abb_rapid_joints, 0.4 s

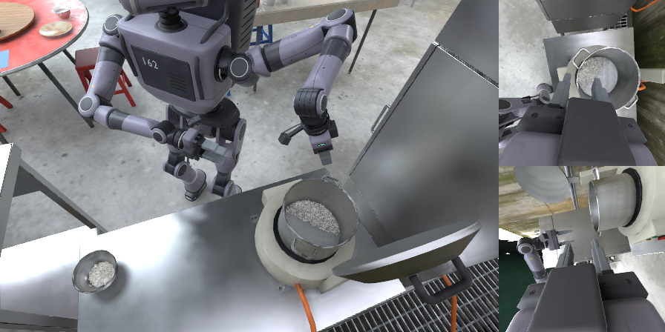R joints 61 -6 -88 91 -134 9 -74, 294 294 357, -4 100 -7, 0 -7 -100, 36. L joints 43 129 -44 121 -86 93 -60, 188 582 412, -19 38 -90, 89 45 1, 42. Torso joints 379. Camera 695 554 974, -54 -22 -82, -42 91 3
T_ROB_R: MoveAbsJ [61.1,-5.8,-88.0,90.6,-134.3,9.4,-74.4], vmax, fine, tool0;
T_ROB_R: g_MoveTo 36.5;
T_ROB_L: MoveAbsJ [42.7,129.0,-44.2,121.0,-85.7,92.5,-60.3], vmax, fine, tool0;
T_ROB_L: g_MoveTo 41.8;
Set_torso [379.4];

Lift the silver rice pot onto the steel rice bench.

T_ROB_R: MoveAbsJ [62.4,-5.9,-88.6,90.8,-137.8,9.1,-69.4], vmax, fine, tool0;
T_ROB_L: MoveAbsJ [42.5,129.3,-43.7,120.8,-85.3,92.7,-60.6], vmax, fine, tool0;
Set_torso [360.3];
